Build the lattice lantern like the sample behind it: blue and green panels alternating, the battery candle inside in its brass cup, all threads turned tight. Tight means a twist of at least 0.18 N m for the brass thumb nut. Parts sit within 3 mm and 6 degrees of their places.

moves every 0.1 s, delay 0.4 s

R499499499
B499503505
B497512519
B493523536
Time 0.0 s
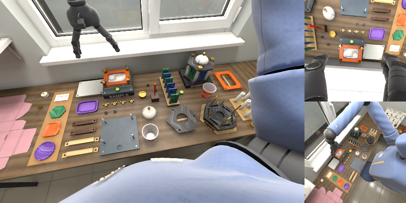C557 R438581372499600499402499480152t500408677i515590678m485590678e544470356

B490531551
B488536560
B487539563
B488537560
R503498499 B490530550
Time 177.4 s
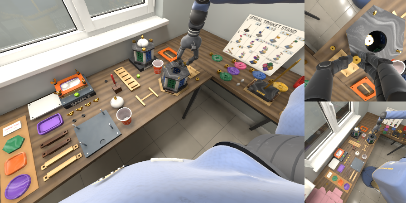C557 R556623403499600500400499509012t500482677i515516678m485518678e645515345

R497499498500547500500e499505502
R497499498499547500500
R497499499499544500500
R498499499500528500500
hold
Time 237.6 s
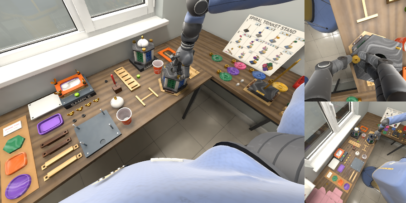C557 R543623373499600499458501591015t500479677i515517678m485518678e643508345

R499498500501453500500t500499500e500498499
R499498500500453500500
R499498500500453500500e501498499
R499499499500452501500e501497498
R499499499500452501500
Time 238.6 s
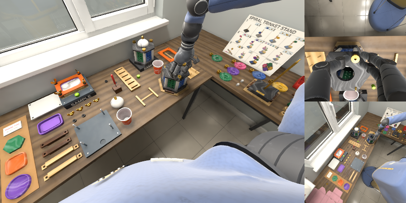C557 R543623374499600499422498437027t500474677i515524678m485524678e642504344

R499498498500452500500e498497500
R498499498501452500500
R498499498501453501500e500497498
R499499498500453501500
R499498499500453500500
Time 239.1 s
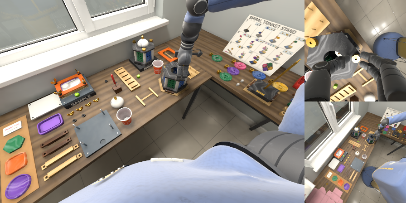C557 R543623374499600499502499400027t500474677i515524678m485524678e641502344

R499498499500453500500e500496499
R498498499500452500500
R499498498501452501500e499497498
R499499498500453501500
R500499498500453501500
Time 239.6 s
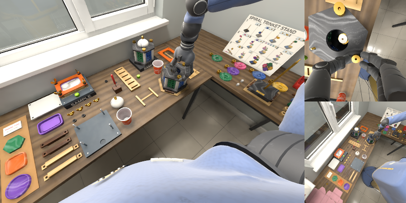C557 R543623374499600499579500439027t500474677i515524678m485524678e639499344

R499499498500452500500e500497499
R499498498501452500500
R499498498501453500500e501496498
R501499498500453500500
R500499498500453500500e501497498
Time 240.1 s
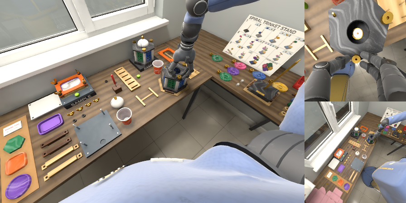C557 R543623374499600499597501525027t500474677i515524678m485524678e639497343

R500499499500468501500
R499498499
R499498499500498500500
hold
hold
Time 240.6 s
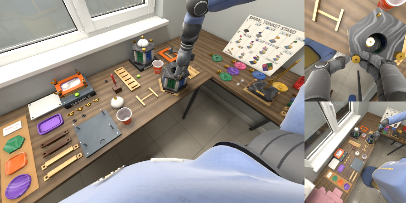C557 R543623373499600500544501590027t500474677i515524678m485524678e637494343

R499498498500501500500t500503500i500497500m500497500
R500498497500502500500t500506500i500495500m500495500
Ri500495500
R499499499500502499500t500505500i500495500m500495500
R499499499500504499500t500505500i500495500m500495500
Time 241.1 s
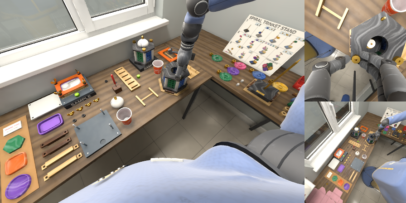C557 R543623373499600499539501592027t500474677i515524678m485524678e638494342

R498499499500509500500t500502500i500499500m500495500
R499499499500524500500t500503499i500498499m500498499e503504500
R499499499500540500500t500506497i500495498m500496498
R498499500500546500500t500510496i500492497m500493497e503507501
R498499500500547499500t500510496
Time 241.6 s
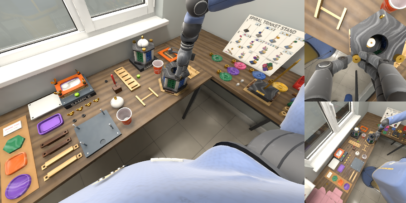C557 R543623373499600499545501589015t500481677i515518679m485518679e637494342

R499499500500548499500i500492497m500492497e502505501
R499499500500548499500
R499498500500547499500
R499498500500547500500e505507500
R500499499500547500500
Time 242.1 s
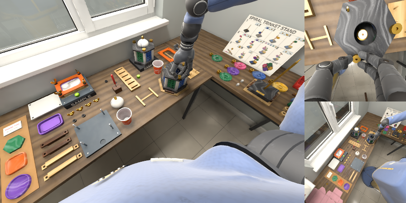C557 R542623373499600499594501533013t500482676i515518678m485517678e638496343

R500499499500548499500
R500499499500548499500e502507501
R500498499500548499500
R500498499500547499500e504505500
R500499498500547499500
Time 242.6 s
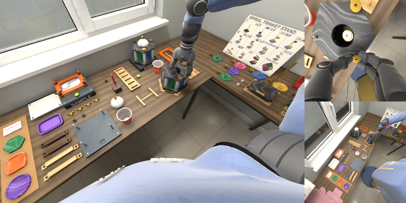C557 R542623374499600499585500447013t500482676i515517678m485517678e639498343

R500499498500547499500e504506500
R500499498500547500500
R500498498500548500500e504506499
R500498498500547499500
R500499497500547499500e503505500
